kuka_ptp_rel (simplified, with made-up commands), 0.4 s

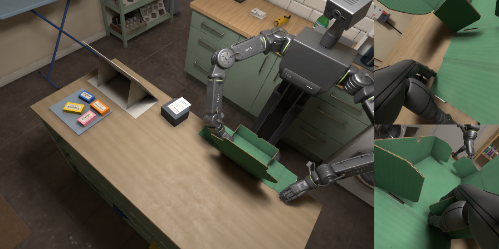R joints 84 29 -130 71 -22 42 88, 491 -115 855, -15 5 -99, -2 100 5, 0, tips 13 37 104, 17 45 105, 4 41 104, -11 43 102, -23 41 92. L joints 74 61 -114 97 54 -20 30, 497 268 851, -2 1 -100, -86 52 2, 81, tips 12 10 103, 18 -88 104, 2 -96 104, -10 -89 102, -24 -87 86. Torso joints 805. Base. Camera 1210 35 1918, -51 -30 -81, -63 77 12

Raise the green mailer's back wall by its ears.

R: PTP_REL {A1 -0.02, A2 -0.02, A3 0.01, A4 -0.05, A5 0.01, A6 0.03, A7 -0.01}
L: PTP_REL {A1 1.67, A2 0.77, A3 -0.58, A4 0.99, A5 1.85, A6 -0.63, A7 -1.39}
L: SET_middle({middle_x 0.6, middle_y 3.9, middle_z 1.2})
